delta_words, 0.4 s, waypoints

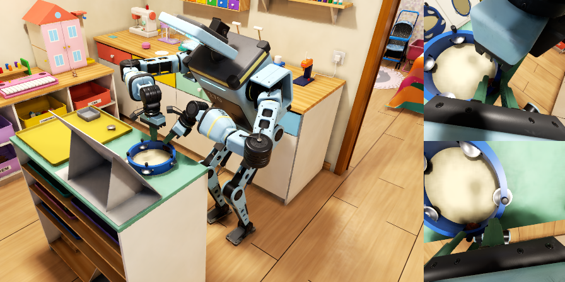R -232 772 1219, 0 100 0, -78 -1 62, 0. L -170 760 1197, -63 77 15, 23 1 97, 26. Base. Camera 1608, 1 54 84, 100 -3 0

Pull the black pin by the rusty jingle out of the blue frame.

R down 4 open 1 L left 1 down 8 away 1 tipaway 0
